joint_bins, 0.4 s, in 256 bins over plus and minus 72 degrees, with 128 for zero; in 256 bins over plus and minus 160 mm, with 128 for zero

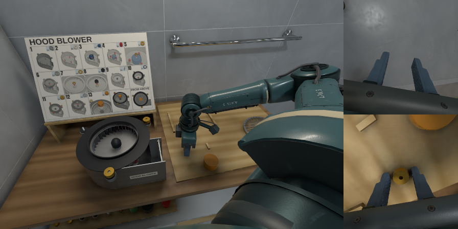R joints 78 77 -101 120 -104 72 -1, 351 -342 823, 1 0 -100, -72 69 -1, 38. L joints -11 30 -87 28 -66 17 -153, -144 375 396, -42 -10 -90, -75 59 29, 41. Torso joints 377. Base. Head -40 40. Camera 95 -54 1315, 59 -49 -64, -64 -77 0

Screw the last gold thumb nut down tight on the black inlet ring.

128 128 128 127 129 128 128 36 128 128 128 128 128 128 128 95 128 128 128 128 128 128
